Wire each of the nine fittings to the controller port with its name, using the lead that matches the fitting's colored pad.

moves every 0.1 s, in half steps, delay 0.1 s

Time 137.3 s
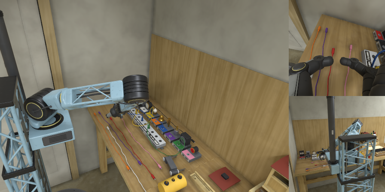C529 R445720574467564570583484553016t500479658i530628654m500518660r470624658e496603442

R489532504500498498500
Ri500494505r500503497
Ri500494505
Ri500494506r500503496
hold
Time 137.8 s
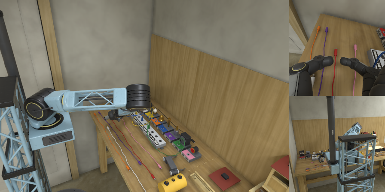C529 R443725575468563571584485552016t500479658i530626655m500518660r470624658e497608443

R495514511r500504495
R492538527501498496500i500494506r500504495
R490558535499500496500r500504494
R491562531499500496500i500492507r500505494
R491554521i500491508r500505493
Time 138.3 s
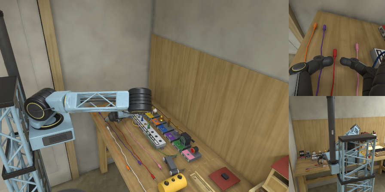C529 R442735580470563572585485550016t500479658i530627654m500518660r470623658e500617449

R491546510i500491508r500505492
R493530505i500491508r500506491
R493516503i500490508r500507490
Ri500489509r500507490
Rt500500501r500507490
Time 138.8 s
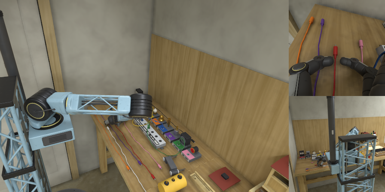C529 R442741581470563572586485549015t500480657i530626656m500518660r470628653e500623451

Rr500506491
Ri500490508r500505492
Rr500504492
Rt500503501i500497503m500497500r500497502
Rt500505500i500499501m500495500r500495505
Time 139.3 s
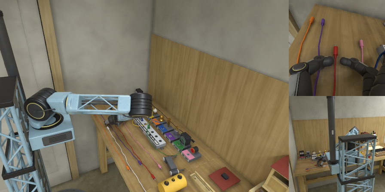C529 R442741581470563572586485549014t500480658i530626656m500518660r470630652e500623451

Ri500499501m500495500r500495505
Rt500504500m500495500
R499506504t500499500m500495500
Rm500495500
Rm500495500
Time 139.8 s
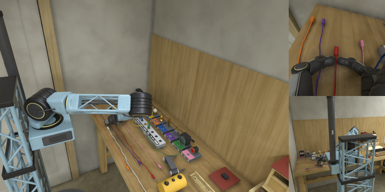C529 R441741581470563571585485550005t500482657i530629652m500510660r470624657e500623452

Rm500495500
Rm500495500
Rt500501500m500499499
Rt500508497i500494506m500491494r500499501
Rt500516492i500492507m500480485r500496504
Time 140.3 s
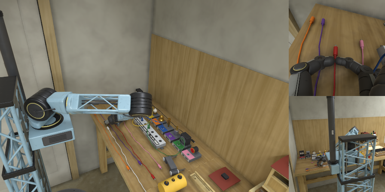C529 R441741581470563571585485550000t500483657i530630652m500504659r470624658e500623452

Rt500523486i500492507m500470475r500493506
Rt500524485i500493507m500468472r500491508
Rt500524484i500492507m500467471
Rt500524483i500493507r500491507
R498502502t500525483m500466469r500490507
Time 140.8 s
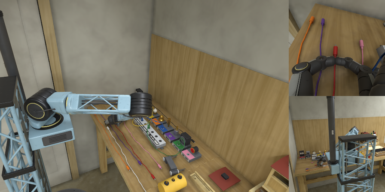C529 R442741581470563572586484549000t500485658i530627654m500503660r470618663e500623452

R496496501i500493506r500491507
R495490503t500525482i500491508m500465468
R493484503
R493474503t500525481r500496503
R494464501
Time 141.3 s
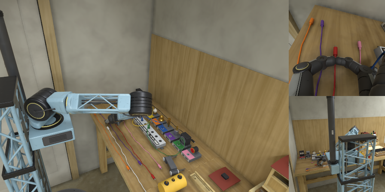C529 R442737581471563572586484549000t500486658i530626656m500504660r470611668e500620451

R494450501
R493434503
R493440503
R491466502
R493490503i500493506
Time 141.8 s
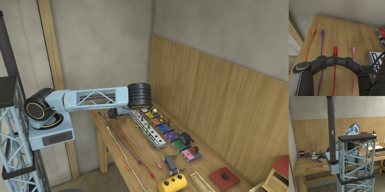C529 R442725581471563572586485548000t500486658i530628654m500504660r470609670e498608449

hold
hold
hold
R506476501499490487500i500493507
R516456500496486481500
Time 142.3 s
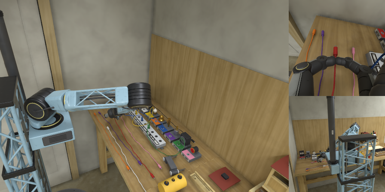C529 R443724581471563572586484549000t500486658i530629653m500504660r470609670e498607449

R522454501495480470500i500493507
R522468503494474464500i500491508
R521476505494472462500i500490509
R519476504495472460500i500489509
R515476506495470458500i500489509
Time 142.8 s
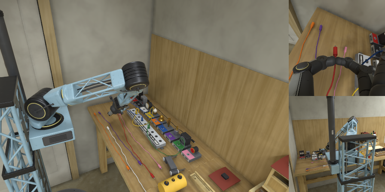C529 R450716581478571566573468560000t500486658i530624657m500504660r470608670e491583459

R512478509493468457500i500491508
R512478509494466455500i500492506
R512478509494464455500i500492506
R513480507494464455500i500492506
R521484505493468457500t500524482i500492505m500466469r500499500
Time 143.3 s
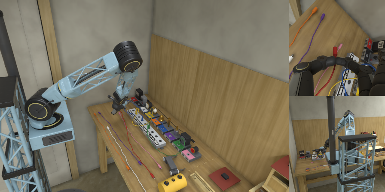C529 R455712582487579560546451574000t500486658i530615665m500504660r470608670e480564474

R524484501494472462500t500521485i500492505m500469474r500498501
R526484502496474464500t500518488i500492505m500473479r500498501
R524484501495474466500t500520486i500492505m500471476r500496502
R522486503495472468500t500522484i500492505m500468473
R519486504495472468500t500524482i500491504m500465469r500497501
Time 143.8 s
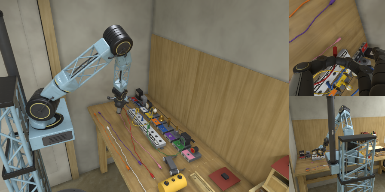C529 R461709582498583555513445583000t500486659i530603673m500504661r470600674e467551486

R518488504495472468500t500525481i500493503m500464467r500498501
R518488504495472468500i500495502r500499500
R518488504495470468500i500497501r500500499
R518488504495468466500i500498501r500503498
R517488506493468466500r500506497
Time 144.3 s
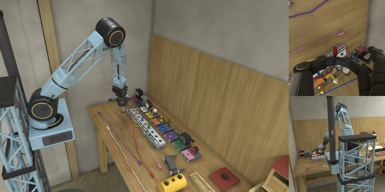C529 R467707582506585553481449584000t500487659i530595676m500504661r470586680e457544495

R515490506493468468500
R515492506493468468500
R516492504493466468500
R515492506493466468500
R515494507491466469500
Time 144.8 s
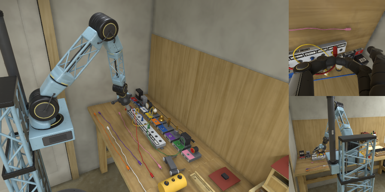C529 R473705582514585551450462578000t500487659i530594676m500504661r470578682e447540504

R517496506491466469500
R519498506491466469500
R521500507491468469500
R523502507490468471500
R527506506490468471500
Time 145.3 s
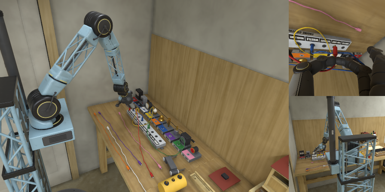C529 R479705583522585548425482564000t500487659i530594676m500504661r470579682e439539515

R536514506488468471500
R541524507490472473500
R546534513492482482500
R550544514
R546546513t500524482m500465469r500502499
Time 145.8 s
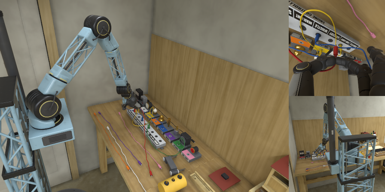C529 R490712586527584547413500549000t500487659i530594676m500504661r470593677e439546525

R533540510t500521485i500498501m500469474r500499501
R515524506t500522484i500499501m500468473r500499500
hold
Rt500519487i500495502m500472478r500496501
Rt500516489m500476482r500494502
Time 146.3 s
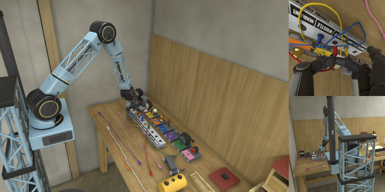C529 R494717587527584547413501549000t500486659i530593677m500504661r470592677e443551528

Rt500513491i500496501m500481486r500497501
R502502500i500501499r500501500
R507516506i500504499r500504499
R510528510i500504498r500504499
R509526512i500503499r500503499
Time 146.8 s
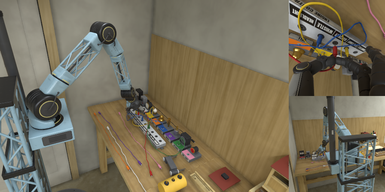C529 R495720588527584547413501549000t500486659i530592677m500504661r470592677e444554530

R506516510
R505510507
R505512507i500501500r500501499
R503514503
R499512494
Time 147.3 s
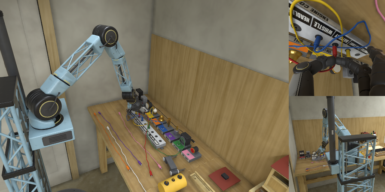C529 R497724591527584547413501549000t500486659i530594677m500504661r470594676e445557532

Rt500516490m500477483r500501500
Rt500518488m500474480
R500510498i500501499r500501500
Rt500515490i500503498m500477483r500503499
Rt500513492i500507496m500480487r500506497
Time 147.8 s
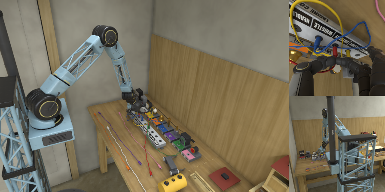C529 R496724590528584547413501549000t500486658i530595676m500504660r470596676e445557532

R500504498t500511493i500509495m500483489r500509495
R500496498t500509495i500510495m500487492r500510494
R499490496t500507497i500510495m500490495r500510494
R496488491t500507496i500509495r500509495
R495490493m500490494
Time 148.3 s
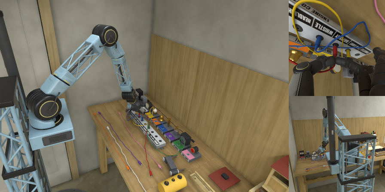C529 R496722589527584547413501549000t500486659i530610669m500504661r470609668e444556531

R497494495t500508495i500501499m500489493r500502499
Ri500498501m500488493r500498501
Ri500496502m500487492r500496503
Rt500509494i500496502r500495503
Rt500510494i500496502m500486491r500495503
R502498502i500497502m500485491
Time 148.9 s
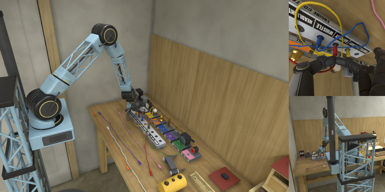C529 R496721588527584547413501549000t500486659i530607670m500504661r470608670e444555530

R501498506t500511493i500497502m500485490r500497502
R502502509i500496502m500484489r500496502
R502508509i500496502m500483489r500496502
R505512507t500512492i500496502m500483488r500496502
R505514505i500497502m500482488r500497502
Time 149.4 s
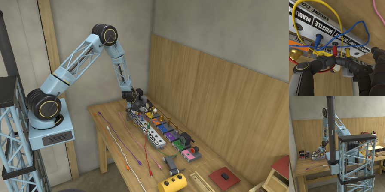C529 R496722590527584547413501549000t500486659i530602672m500504661r470602673e445556532

R502514498t500513492i500497502m500481487r500496502
R499512494i500496502r500496502
R498510491t500513491i500498501m500480486r500498501
Rt500514491i500501500m500479486r500501500
Rt500512492i500503499m500481487r500503498
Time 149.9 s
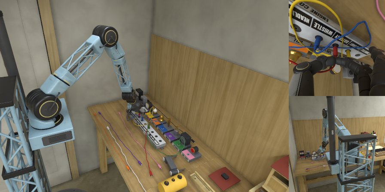C529 R497724590528584547413501549000t500486659i530598675m500504661r470598675e445558532

Rt500510494i500506497m500485491r500506497
Rt500508495i500508496m500488493r500508495
R500506498493500505500t500505497i500510494m500492496r500510494
R500506498481500512500i500510494m500493496r500510494
R502504498474500517500t500505497i500508494r500509494
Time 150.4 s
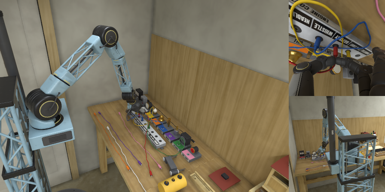C529 R496724590526586545413501549000t500486659i530608669m500504660r470608669e447557530

R505504497469500518500i500506495r500507495
R503508497476500513500i500504497
R502514498488500508500t500506497m500492496
R498522498
R498530500t500507497i500499500m500491496
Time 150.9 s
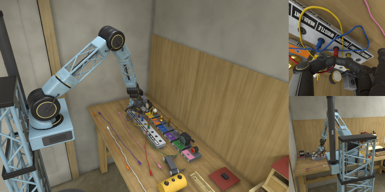C529 R497725589517594529413501549000t500486658i530617664m500504660r470616664e456559521

R498530498i500499501m500490496r500499501
R498526498t500507497i500499501m500489496
R498518498i500499501m500488496
R498506498t500508497m500488495r500499501
R498498500
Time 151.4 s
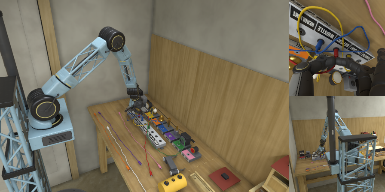C529 R497726589517594529413501549000t500486658i530615665m500505659r470615664e456559521

R498494500498500502500t500509496i500499501m500487494r500498501
R500496500t500509495i500498501m500486493r500498501
Rm500486492r500498501
Rt500510494m500485491r500499501
R500498498t500511493i500497502r500497502
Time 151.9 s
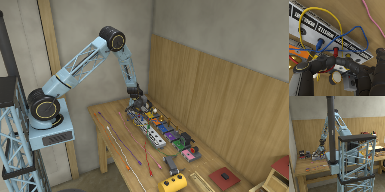C529 R497725589517594528413501549000t500486659i530612666m500504660r470613666e457558520

Ri500494504m500484490r500493504
R500496500t500512493i500492505m500483489r500492505
R500484500i500492505r500493505
R498470498502500498500t500513492i500493504m500482488r500494504
R494464490505500497500i500494503m500481487r500493504
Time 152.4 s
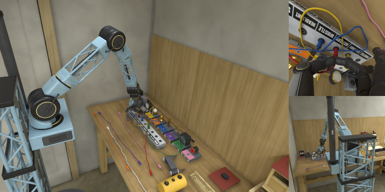C529 R497723589517595528413501549000t500486659i530604672m500504661r470605671e456556518

R489468483507502497500t500513491r500497501
R493486486i500496502m500480486r500497501
Ri500496502r500496502
Rr500496502
Ri500497501r500496502
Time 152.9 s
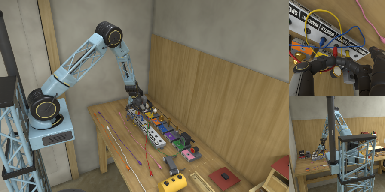C529 R496718587518593531414500550000t500486659i530597675m500504661r470598675e453552517

hold
R498508502507500497500
R495518505516500491500e464506551
R494524507519500488500t500515490m500479484e459512564
R499522506t500517488m500475481e472516551
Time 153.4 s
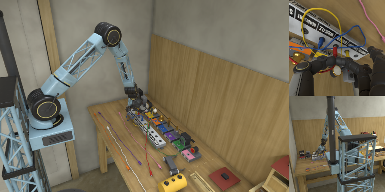C529 R495721588522589539413500550000t500486659i530595676m500504661r470595676e449553524

R505516505t500516489i500499501m500476482r500499500e489514530
R506508510t500514490m500479485r500498501
R507502514t500513491m500480486
R509500516
R511500517r500501500
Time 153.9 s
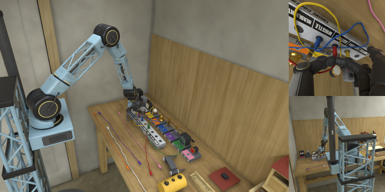C529 R497723591524588540414500550000t500486659i530594677m500504661r470593677e448556528

R509500516
R507500516
R508498512
R503494505
R499482496
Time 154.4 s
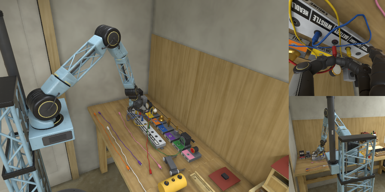C529 R498723594524589540414500550000t500486659i530594677m500504661r470595677e449557527

R491478486
R485480474
R484486470
R485488474
R490494481
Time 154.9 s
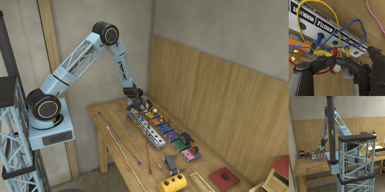C529 R495718588524588540414500550000t500486659i530594677m500504661r470595677e446552524

R494498490
hold
hold
R496506491
R493512484
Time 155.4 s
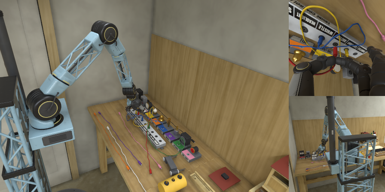C529 R494718587524588540414500550000t500486659i530594677m500504661r470595677e446551524

R496518491
R503518503
R509514514
R512504519
R507498514
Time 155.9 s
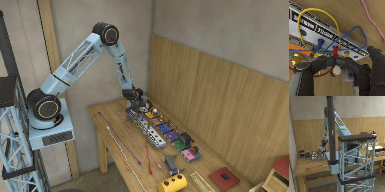C529 R495722588524588540413500550000t500486659i530594677m500504661r470595677e447554527

R503498505
hold
hold
R503498505
R504498509
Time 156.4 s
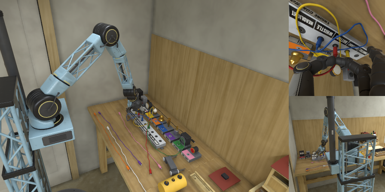C529 R496721589524589540414500550000t500486659i530594677m500504661r470595677e447554527

R504502509
R505508507
R505512507
R505514507
R500514500
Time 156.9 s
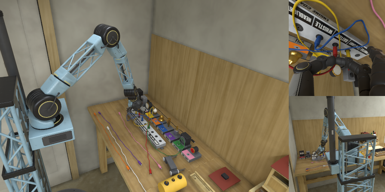C529 R497723591524588540414500550000t500486659i530594677m500504661r470595677e448556528

R498512491
R498510491t500516489i500501499m500477483
Rt500518488m500474480
R500508498500500500500t500520485m500471476
Rt500522484m500468473
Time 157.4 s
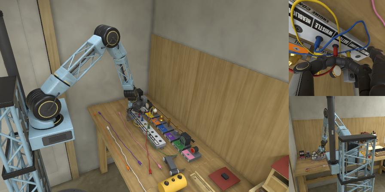C529 R497724590524588541414500550000t500487659i530595676m500504661r470595677e448557529

Rt500524482m500465469
Rt500525481m500464467
R498506498498498502500
R497506495488498508500
R500506492481500512500
R504512493483502511500
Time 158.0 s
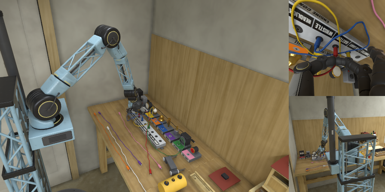C529 R496724590521591537413500550000t500487659i530595676m500504660r470595677e452557524

R501520496
R496528499
R496532499m500464468
R498530498
R498522500
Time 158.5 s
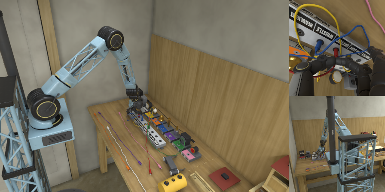C529 R497726589519593532414500550000t500487658i530595676m500504659r470595677e454559524

R498512500
R498502500
R498496500
R498492500
hold
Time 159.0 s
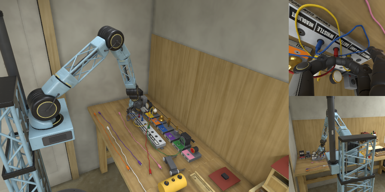C529 R497725589519593532414500550000t500487659i530595676m500504660r470595677e455558522

Rt500524482i500499501m500466470r500499500
Rt500521485i500495502m500469475r500497501
Rt500518488i500491504m500473480r500494502
R500498500t500515490m500478484r500494502
Rt500513491i500498501m500481487r500497501
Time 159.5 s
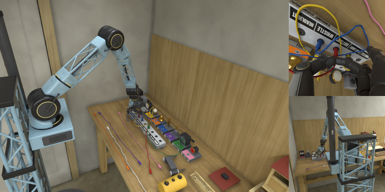C529 R497725589518593532414500550000t500487659i530589678m500504660r470591678e455558522

Ri500503499r500501499
R500498500t500514490i500505498m500479485r500504499
Rt500513491i500505498m500481487r500504498
Rt500514490i500504498m500479485r500503499
Rt500517489m500476482r500502499
Rt500519487m500473479
Rt500521485m500470475
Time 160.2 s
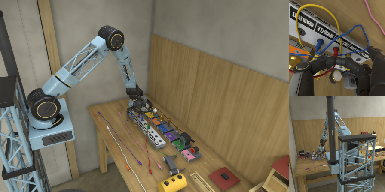C529 R497725589518593532414500550000t500487659i530594676m500504660r470594677e455558522

Rt500519486i500504498m500473478r500504498
R500500500t500509492i500514493m500488489r500515492
Rt500497498i500521488m500507498r500521488
Rt500493499i500522486m500514500r500522486
Rt500492500i500518487m500516501r500518487
Rt500493501i500512491m500510502
R497488495t500497500r500506495
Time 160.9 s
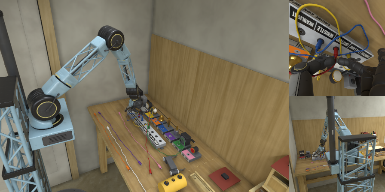C529 R497725589518593532414500550013t500481658i530621660m500517660r470621660e455558522

R494468490m500500501
R493442486t500501500m500499500
R491422484
R493408486
R493400486
